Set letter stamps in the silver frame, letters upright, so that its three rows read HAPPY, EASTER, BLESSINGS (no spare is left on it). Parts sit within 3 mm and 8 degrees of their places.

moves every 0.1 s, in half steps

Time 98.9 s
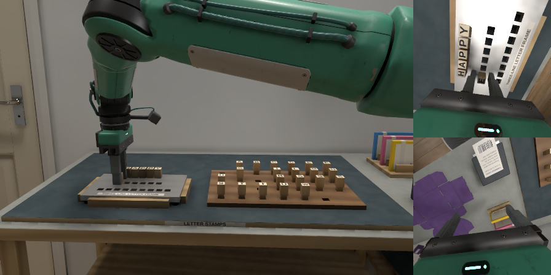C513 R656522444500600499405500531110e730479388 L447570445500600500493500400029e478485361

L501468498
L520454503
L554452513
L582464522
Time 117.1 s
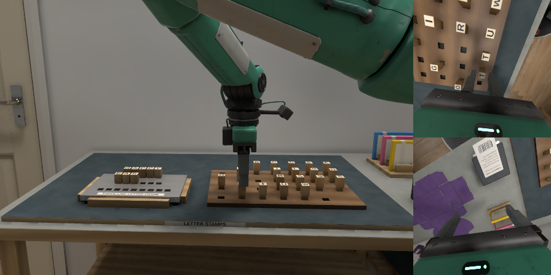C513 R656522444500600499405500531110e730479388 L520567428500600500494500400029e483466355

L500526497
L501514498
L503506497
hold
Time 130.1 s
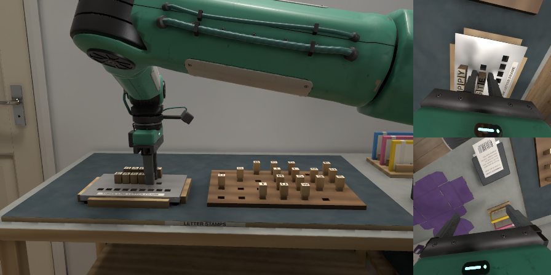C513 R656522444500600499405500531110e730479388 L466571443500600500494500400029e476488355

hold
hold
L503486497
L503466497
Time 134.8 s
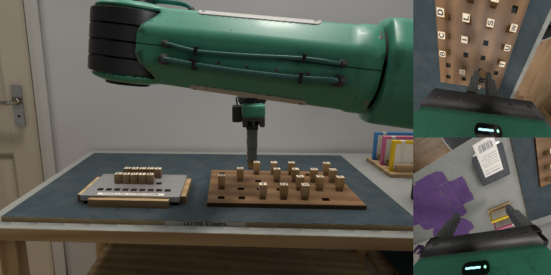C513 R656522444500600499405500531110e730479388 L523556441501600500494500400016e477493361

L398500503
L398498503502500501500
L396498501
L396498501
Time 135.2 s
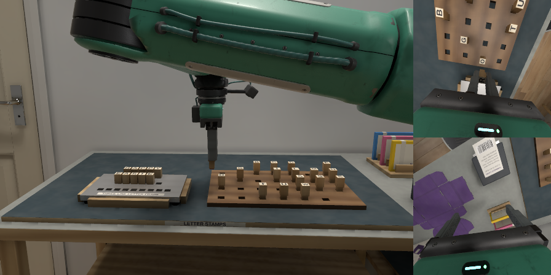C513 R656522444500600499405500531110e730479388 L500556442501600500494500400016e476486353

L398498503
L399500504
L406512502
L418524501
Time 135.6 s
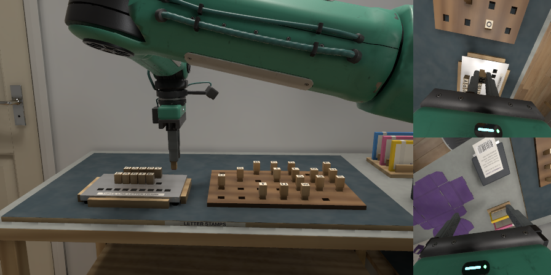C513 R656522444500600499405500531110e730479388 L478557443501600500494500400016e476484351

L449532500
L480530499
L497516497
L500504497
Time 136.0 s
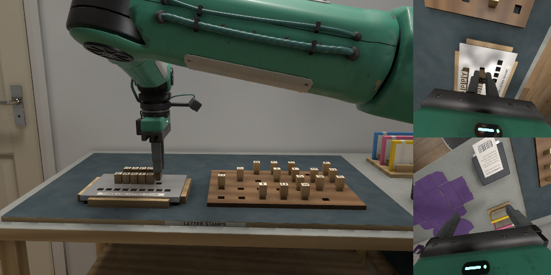C513 R656522444500600499405500531110e730479388 L471564443500600500494500400016e476485353

hold
hold
L504504498
L504512498
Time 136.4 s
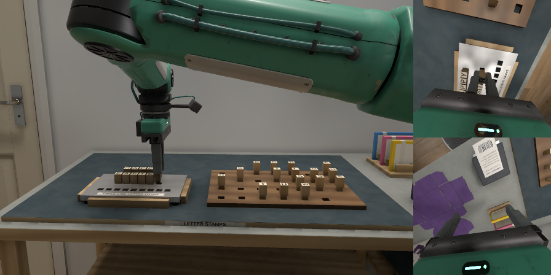C513 R656522444500600499405500531110e730479388 L471565443500600500494500400016e476485353

L503520497
L501524498
L501522498
L501516498
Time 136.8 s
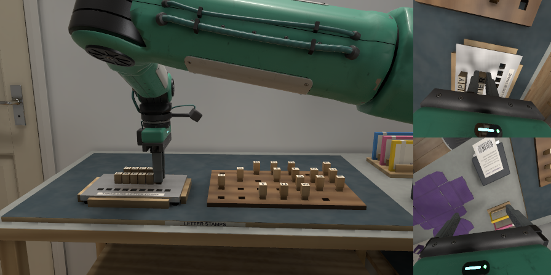C513 R656522444500600499405500531110e730479388 L471570443500600500494500400016e476487354

L503508497
hold
hold
hold
L500500497500500500513
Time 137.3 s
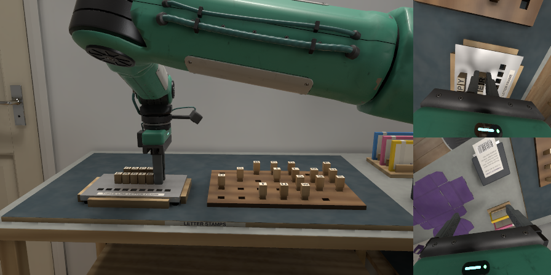C513 R656522444500600499405500531110e730479388 L471571443500600500494500400016e476487354

hold
hold
hold
L503484497
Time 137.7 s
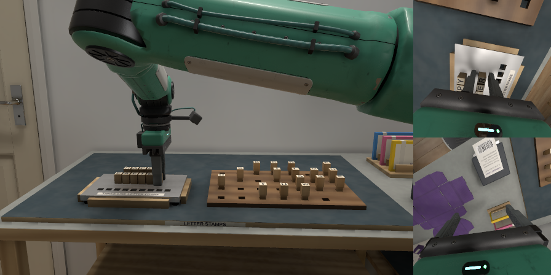C513 R656522444500600499405500531110e730479388 L471571443500600500494500400029e476487354

L503466497
L519454505
L552454518
L579464530
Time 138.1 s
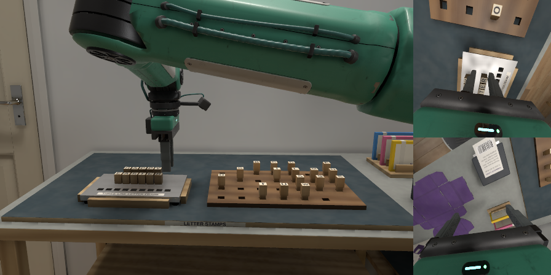C513 R656522444500600499405500531110e730479388 L478562446500600500494500400029e476486354

L592482535
L596494536
L596498536
L596498536
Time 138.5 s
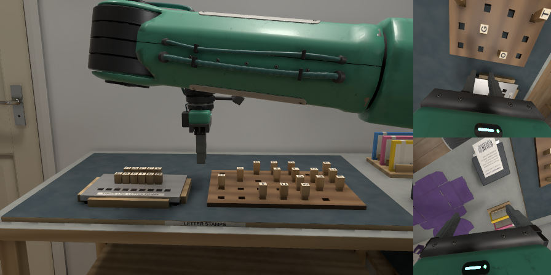C513 R656522444500600499405500531110e730479388 L499561455500600500494500400029e477495363

L596498536
L596496536
L596496536
L595498535
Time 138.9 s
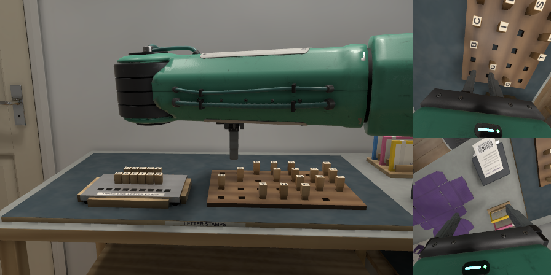C513 R656522444500600499405500531110e730479388 L520561463500600500494500400029e481509376

L591502534e539564572
L573506528e535544559
L549510516
L526510506
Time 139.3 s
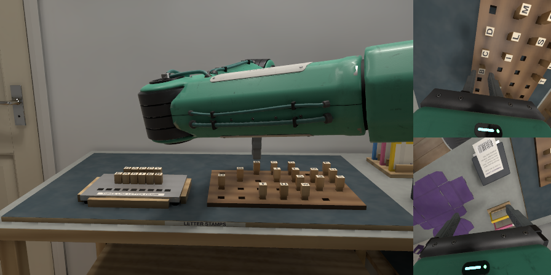C513 R657522444500600499405500531110e730479388 L533563469500600500494500400029e487519388

L510504500
hold
hold
L501512498
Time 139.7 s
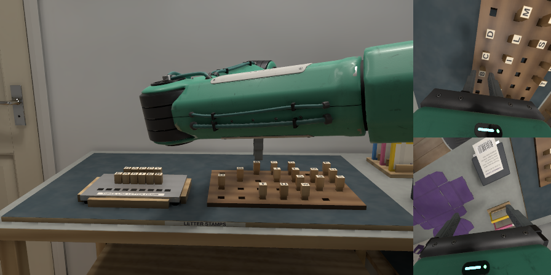C513 R656522444500600499405500531110e730479388 L534564469500600500494500400029e488520389

L500528497
L500532497
L500526497
L501514496
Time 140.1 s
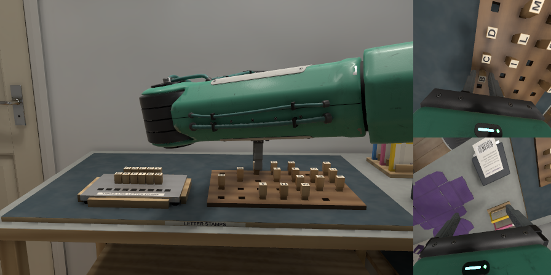C513 R656522444500600499405500531110e730479388 L534571469500600500494500400029e488521388

L501504498
L501500498
hold
L500498497500500500471
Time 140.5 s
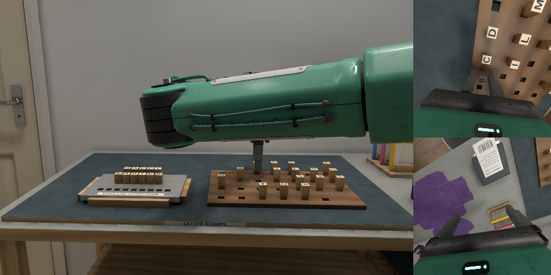C513 R656522444500600499405500531110e730479388 L534571469500600500494500400027e488521388

hold
hold
hold
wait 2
L503476497
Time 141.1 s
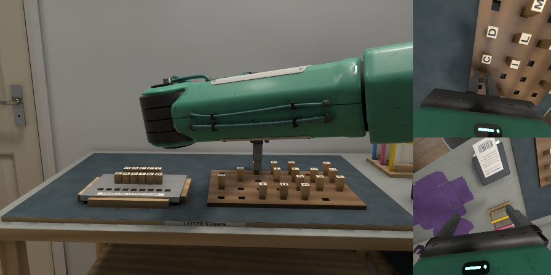C513 R656522444500600499405500531110e730479388 L534571469500600500494500400016e488521388

L498452496
L478432490
L452426480
L427444470
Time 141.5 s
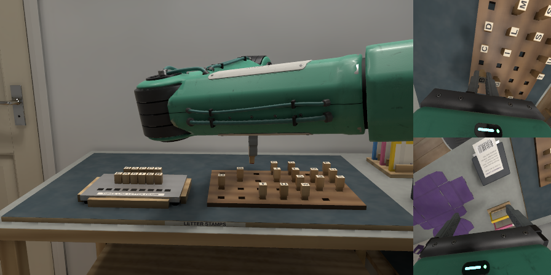C513 R657522444500600499405500531110e730479388 L528559467500600500494500400016e485516385

L409472463
L399490460
L399496460
L399498460
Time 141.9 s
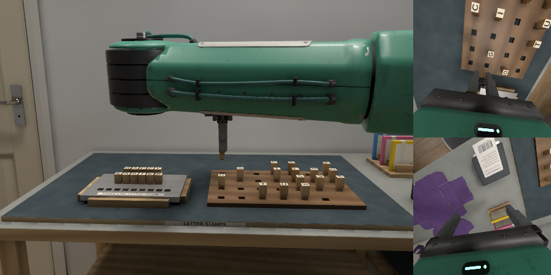C513 R656522444500600499405500531110e730479388 L507556459500600500494500400016e478503370

L399498460
L398498462
L399498463
L398498462e496474463
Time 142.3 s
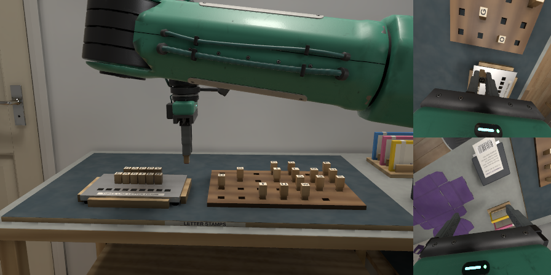C513 R656522444500600499405500531110e730479388 L485556451501600500494500400016e476491359

L399498460
L399498460
L399498460
L399498463
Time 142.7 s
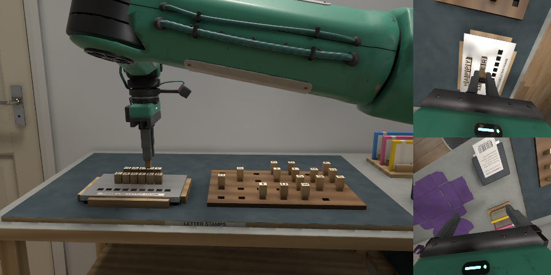C513 R656522444500600499405500531110e730479388 L463556443501600500494500400016e476486351

L400500461
L406510463
L417522467
L448530479
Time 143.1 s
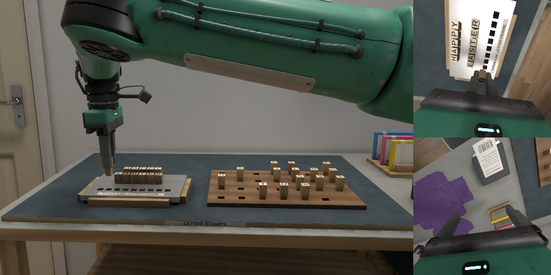C513 R656522444500600499405500531110e730479388 L442559435501600500494500400016e476486350

L478532490
L495520496
hold
hold
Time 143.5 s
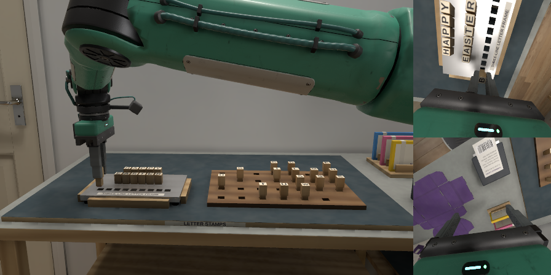C513 R656522444500600499405500531110e730479388 L439563434501600500494500400016e476487351

hold
hold
hold
L503504497
L503512497
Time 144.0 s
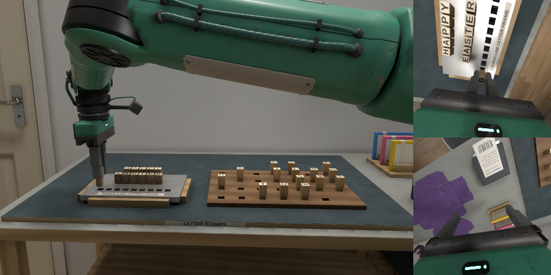C513 R656522444500600499405500531110e730479388 L439564434501600500494500400016e476487351

L503522497
L503526497
L501522498
L501516496
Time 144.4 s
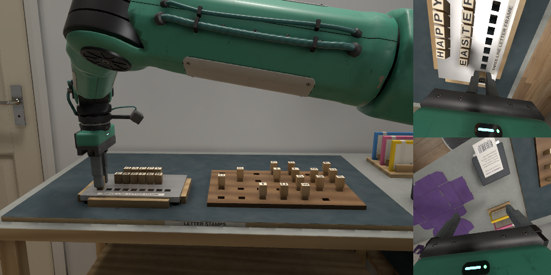C513 R656522444500600499405500531110e730479388 L439569434501600500494500400016e476488352

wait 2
L501498498
hold
L501498498502500501513
hold
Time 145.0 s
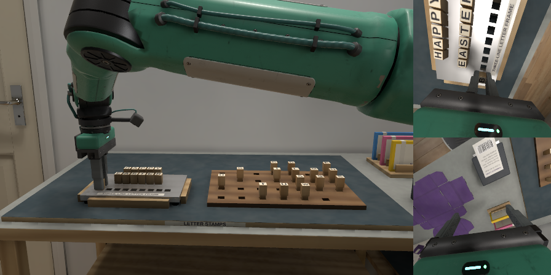C513 R656522444500600499405500531110e730479388 L439570434500600500494500400016e476488352

hold
hold
hold
hold
hold
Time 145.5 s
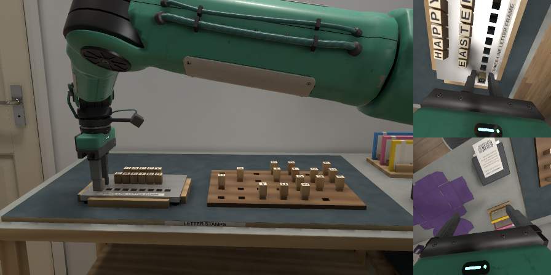C513 R656522444500600499405500531110e730479388 L439571434500600500494500400029e476488352

hold
L503494497
L503476497
L508456499
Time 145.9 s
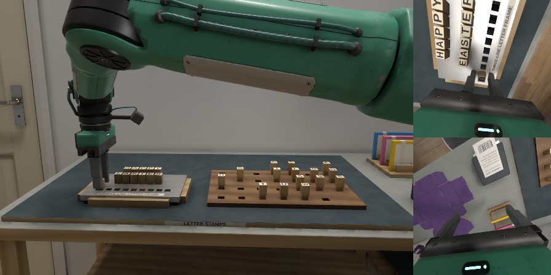C513 R656522444500600499405500531110e730479388 L439568434500600500494500400029e476487352

L540452504
L579460510
L600476513
L606490515
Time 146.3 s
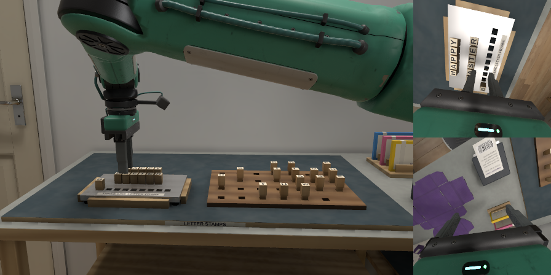C513 R657522444500600499405500531110e730479388 L456561437500600500494500400029e476483348

L608498515
L607498514
L607496514
L608496515e498522522
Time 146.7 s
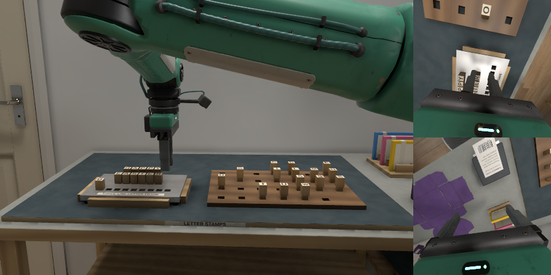C513 R656522444500600499405500531110e730479388 L479561441499600500494500400029e476483349

L608498515
L608498515
L607498514
L607496514498500499500
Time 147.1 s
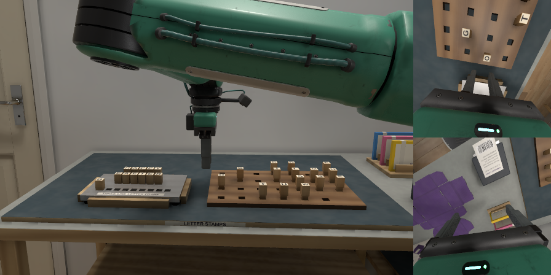C513 R656522444500600499405500531110e730479388 L502561444499600500494500400029e476488355

L607496514
L606498515
L606498515
L607498514
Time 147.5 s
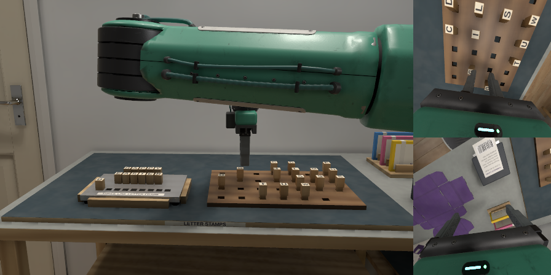C513 R656522444500600499405500531110e730479388 L525561448500600500494500400029e477499367

L607498514
L607498514
L604500514
L595502512e544560573
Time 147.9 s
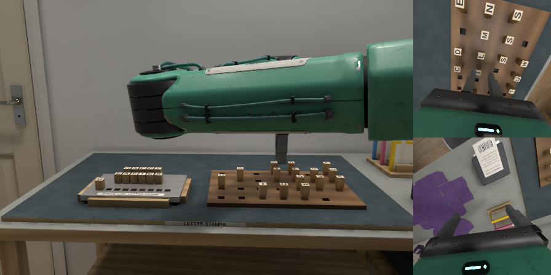C513 R656522444500600499405500531110e730479388 L548562452500600500494500400029e484516383

L569508509e536540554
L542512505e523528532
L518510499
L507502498
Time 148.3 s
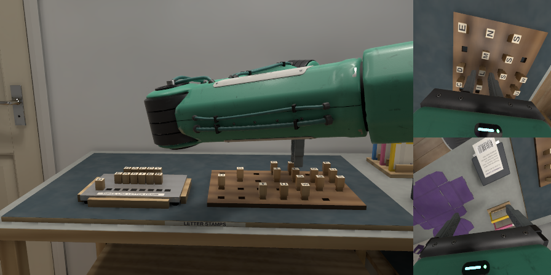C513 R656522444500600499405500531110e730478388 L556564454500600500494500400029e489522390

hold
hold
L500512497
L500528497
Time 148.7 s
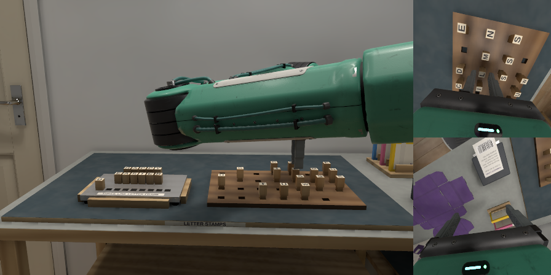C513 R656522444500600499405500531110e730479388 L556566453500600500494500400029e489522390

L500532497
L501526498
L501516498
L503506497
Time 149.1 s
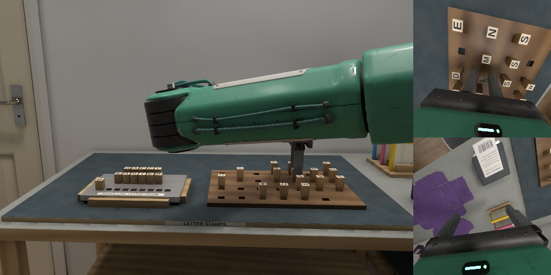C513 R656522444500600499405500531110e730479388 L556571454500600500494500400029e489523390

hold
hold
L501498498501500498471
hold
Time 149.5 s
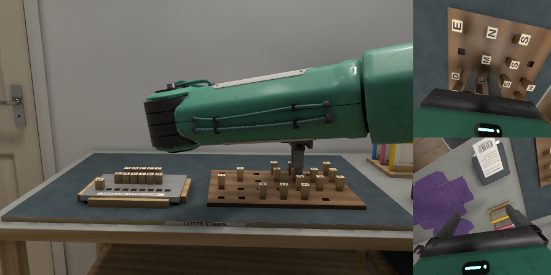C513 R656522444500600499405500531110e730479388 L556571454500600500494500400017e489523389

hold
hold
hold
hold
L500474497
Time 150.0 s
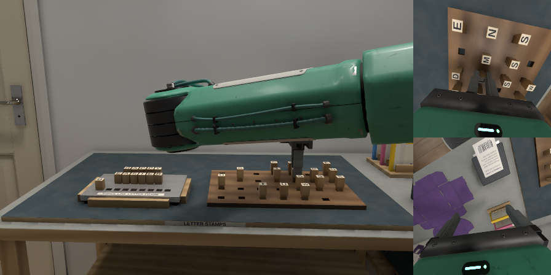C513 R656522444500600499405500531110e730479388 L556571453501600500494500400016e489523389

L495450496
L475432493
L450430488
L421448483
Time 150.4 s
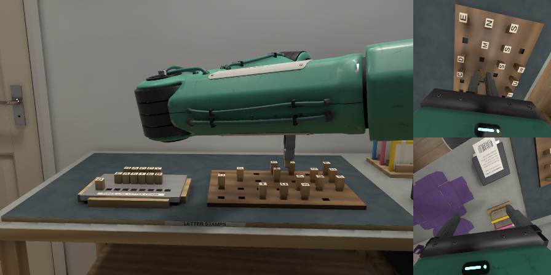C513 R656522444500600499405500531110e730479388 L548557452501600501494501400016e486518386

L401474480499500502500
L394490479
L394496479
L394498479
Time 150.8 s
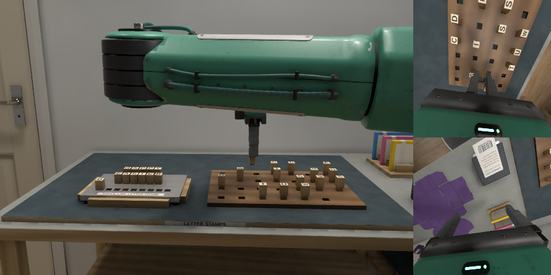C513 R656522444500600499405500531110e730479388 L525556448500600500494500400016e478502370

L394498479e486442435
L393498481
L393498481
L394498479
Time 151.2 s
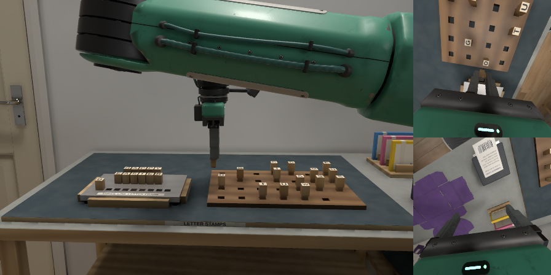C513 R656522444500600499405500531110e730479388 L501556444501600500494500400016e476489356

L394498479
L394498479
L394498479
L394498479502500501500
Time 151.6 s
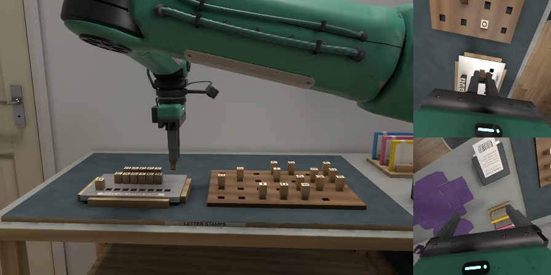C513 R656522444500600499405500531110e730479388 L478556440501600500494500400016e476483349

L394498479
L394496479
L393498481
L400512481
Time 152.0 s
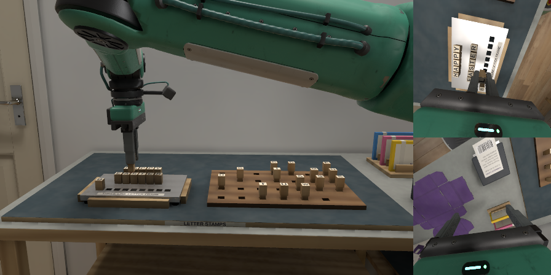C513 R656522444500600499405500531110e730479388 L454556435501600500494500400016e476482346

L413524484
L445530489
L475530493
L494520495
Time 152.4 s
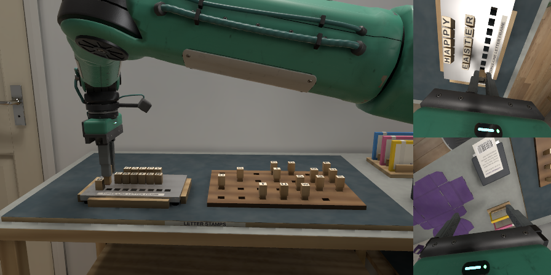C513 R656522444500600499405500531110e730479388 L444563434501600500494500400016e476485349

hold
hold
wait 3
L504504498
L504514498
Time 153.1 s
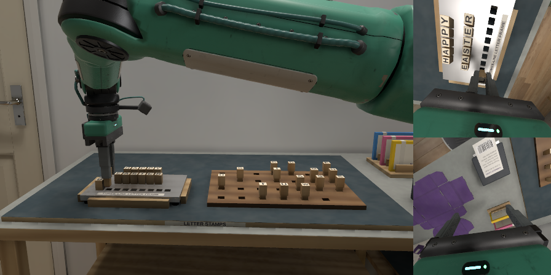C513 R656522444500600499405500531110e730479388 L444564433500600500494500400016e476485349

L501522498
L501524498
L501520498
L503516497
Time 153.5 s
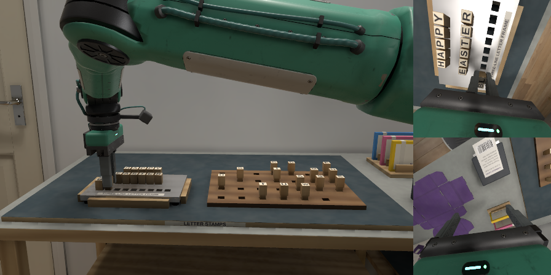C513 R656522444500600499405500531110e730479388 L444569434500600500494500400016e476486350

L503508497
hold
hold
L501498498500500500513
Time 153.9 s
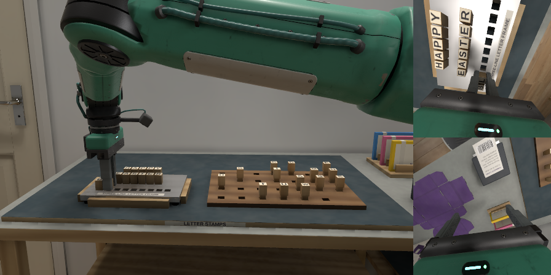C513 R656522444500600499405500531110e730479388 L444570433500600500494500400016e476486350

hold
hold
hold
L503486497
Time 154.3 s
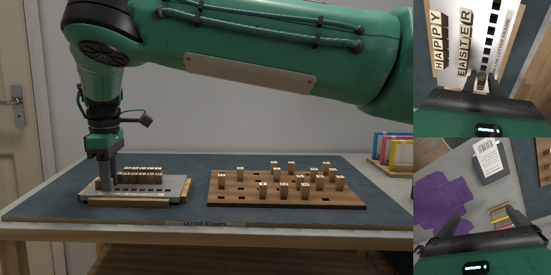C513 R656522444500600499405500531110e730479388 L444570434500600500494500400029e476487351

L503466497
L523454503e499500492
L558454511
L586466518
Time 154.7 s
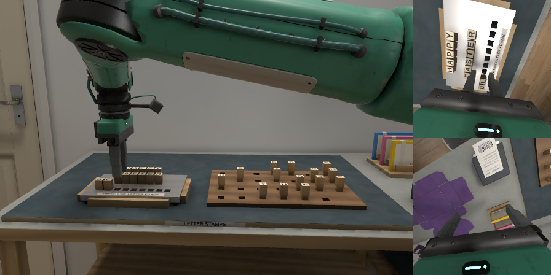C513 R656522444500600499405500531110e730479388 L452562436500600500494500400029e476485348

L599484520
L603496521
L605498520
L606496521
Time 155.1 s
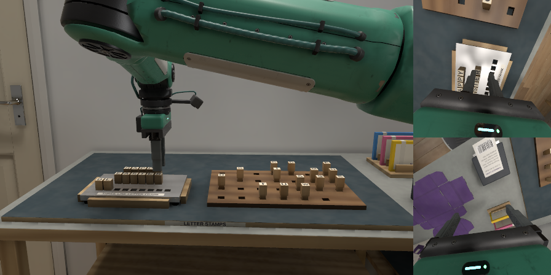C513 R656522444500600499405500531110e730479388 L475561441500600500494500400029e476485349

L603496521
L603498521
L605498523
L605496523
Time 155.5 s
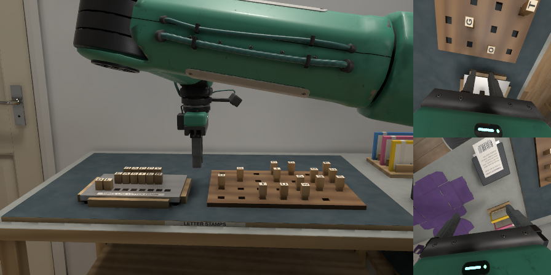C513 R656522444500600499405500531110e730479388 L497561446500600500494500400029e476489356

L605496520
L605498520
L603498521
L603496521
